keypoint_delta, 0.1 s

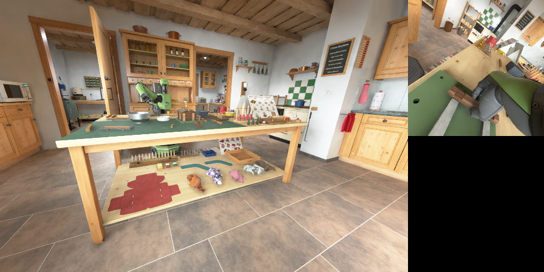R -591 192 1699, 6 100 0, 93 -5 36, 15, tips 15 31 124, 24 61 125, 6 62 125, -10 43 55. Base. Camera 988, 1 27 96, 100 -2 0

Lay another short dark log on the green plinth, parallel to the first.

R500506499514498506487500495t502517495i499493498m499493498r500500500 B500500500
